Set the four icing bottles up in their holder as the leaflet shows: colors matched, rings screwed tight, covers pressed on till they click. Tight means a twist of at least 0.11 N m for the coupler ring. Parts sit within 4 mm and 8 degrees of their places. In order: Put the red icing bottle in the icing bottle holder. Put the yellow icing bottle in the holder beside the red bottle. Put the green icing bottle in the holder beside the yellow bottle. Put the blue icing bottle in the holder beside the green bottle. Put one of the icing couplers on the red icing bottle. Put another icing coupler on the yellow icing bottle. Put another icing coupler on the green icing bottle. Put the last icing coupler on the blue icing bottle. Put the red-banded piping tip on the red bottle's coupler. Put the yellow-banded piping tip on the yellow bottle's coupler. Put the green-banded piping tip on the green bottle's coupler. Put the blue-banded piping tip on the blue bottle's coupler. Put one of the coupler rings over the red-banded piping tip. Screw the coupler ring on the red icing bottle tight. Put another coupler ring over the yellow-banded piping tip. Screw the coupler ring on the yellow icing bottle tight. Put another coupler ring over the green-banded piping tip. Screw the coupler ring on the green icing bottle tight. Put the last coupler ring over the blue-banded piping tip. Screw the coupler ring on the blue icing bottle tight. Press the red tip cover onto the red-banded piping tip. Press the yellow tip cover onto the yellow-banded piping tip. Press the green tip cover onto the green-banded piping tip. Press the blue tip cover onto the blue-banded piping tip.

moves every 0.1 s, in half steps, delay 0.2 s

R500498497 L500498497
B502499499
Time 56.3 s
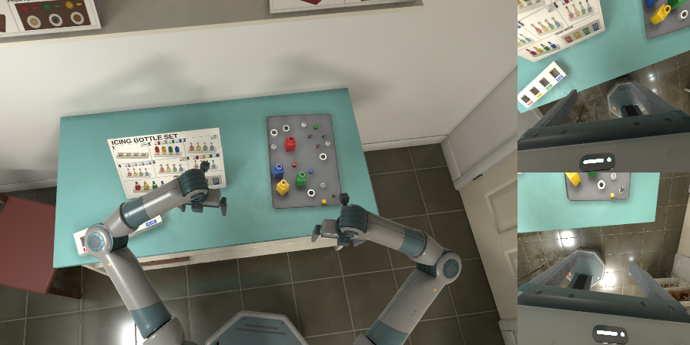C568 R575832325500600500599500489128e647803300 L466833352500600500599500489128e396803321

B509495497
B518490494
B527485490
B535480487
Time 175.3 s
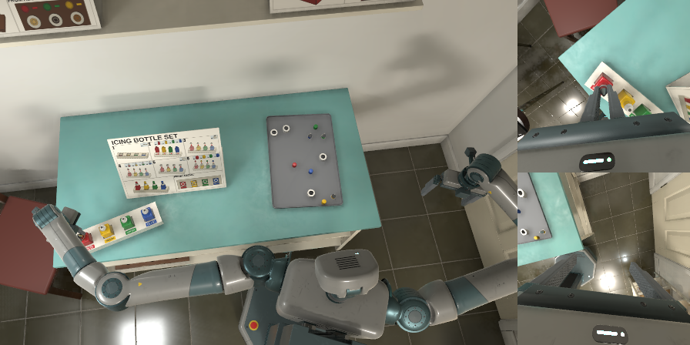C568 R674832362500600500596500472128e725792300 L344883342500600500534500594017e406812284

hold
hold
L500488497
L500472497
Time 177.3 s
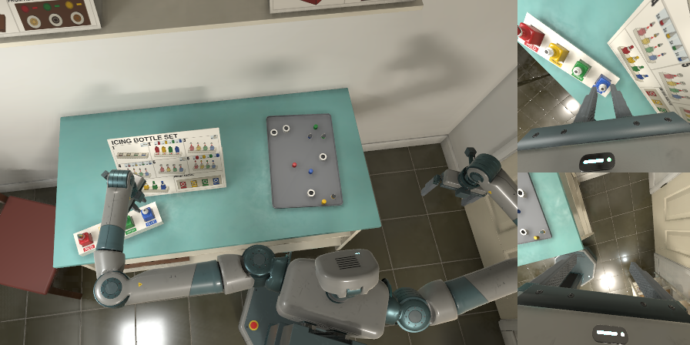C568 R674832362500600500596500472128e725791300 L404873370499600500540501592032e406806284

L662516547500506497500e491518586
L662516544500506497500
L663516541
L663516539500506497500
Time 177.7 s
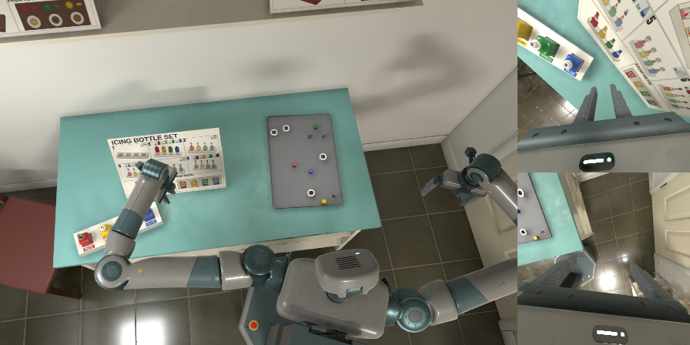C568 R674832362500600500596500472128e725792300 L431876379499600499543501590032e404808297

L665516535500506497500
L667516533502506499500
L666516529502506499500
L665516525500506497500
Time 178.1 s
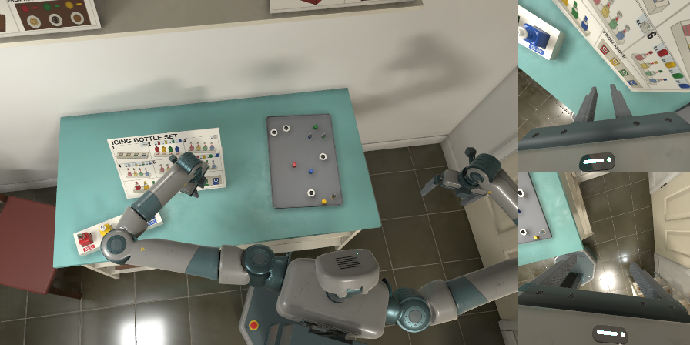C568 R674832362500600500596500472128e725791300 L458879386499600500546501589032e405812317

L664516520500506497500
L666514519500506497500e575546666
L665514515
L666514512500506500500
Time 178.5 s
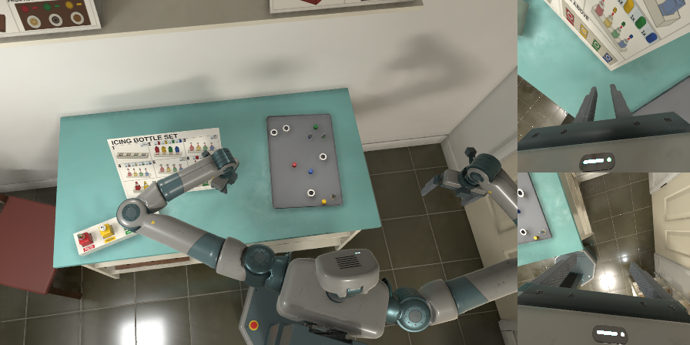C568 R674832362500600500596500472128e725791300 L486882390500600500549500587032e412819343

L666514509500506500500
L666516506502506499500
L666516502502506499500e648534632
L665516497500506497500e654528617
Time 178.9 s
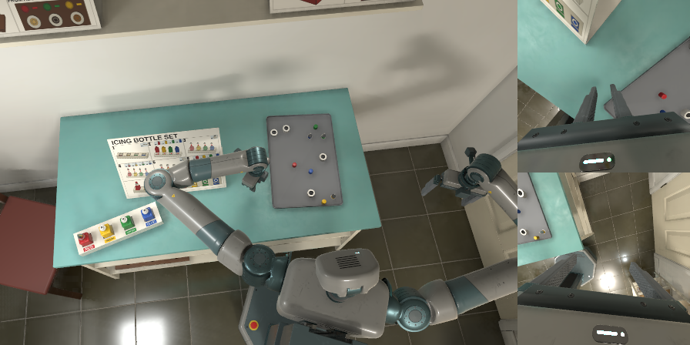C568 R674832362500600500596500472128e725792300 L514885393499600500552501585032e430827372

L666514496500506497500
L664514493500506497500
L664514490502506499500
L665516487502506499500
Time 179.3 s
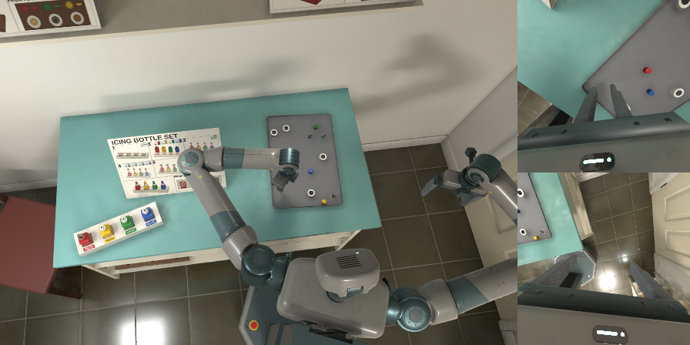C568 R674832362500600500596500472128e725792300 L546888393500600500555500583032e462834397

L664516483
L660514481500504497500e665490537
L646516482e646478526
L627518483502502499500
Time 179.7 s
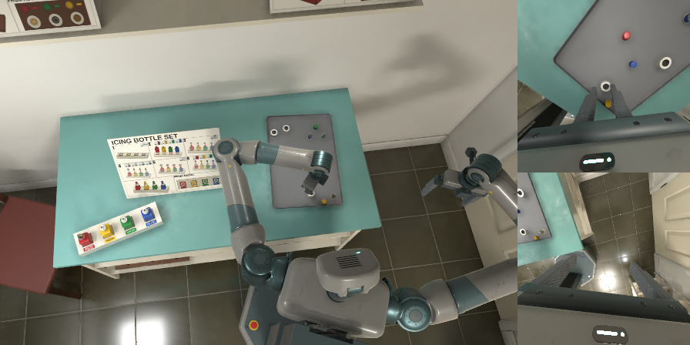C568 R674832362500600500596500472128e725792300 L574891391499600500558501582032e492837406

L596522486
L563524491500502497500
L532520496
hold
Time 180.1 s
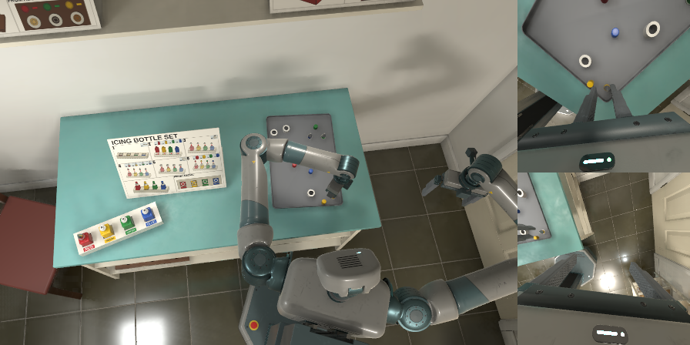C568 R674832362500600500596500472128e725791300 L592894388499600500558501581032e509834408

hold
L499500498
hold
hold
hold
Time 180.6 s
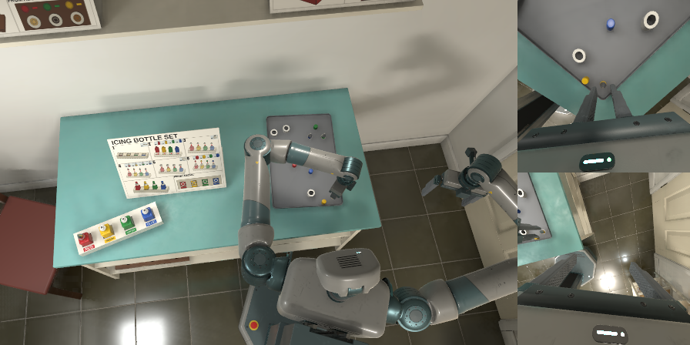C568 R674832362500600500596500472128e725791300 L595896388500600500559500581032e512836408

hold
L496498498
L495498496
hold
hold
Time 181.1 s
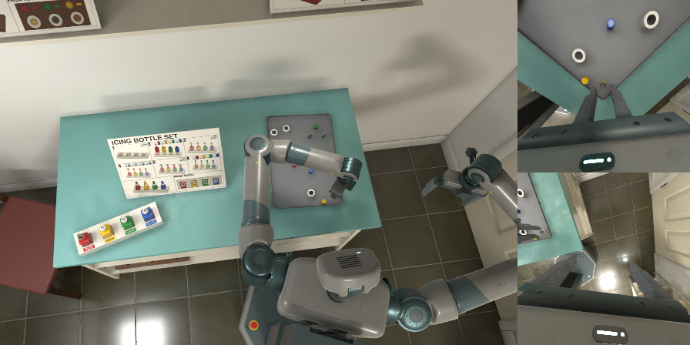C568 R674832362500600500596500472128e725791300 L594896388500600500559500581032e512836408

L497498500
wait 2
L497514500
L497532500
L494548499
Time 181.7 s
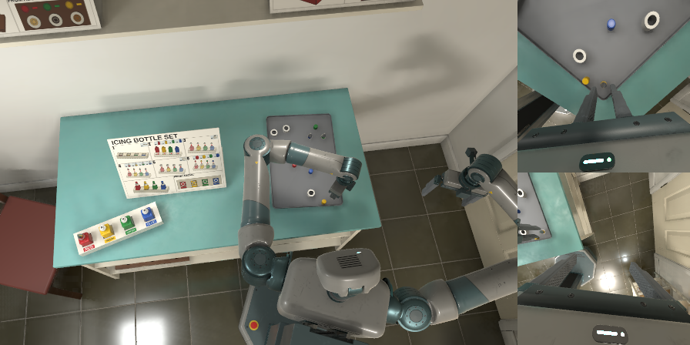C568 R674832362500600500596500472128e725791300 L594897388500600500559500581032e512837408

L496552498
L497542500
L499530498
hold
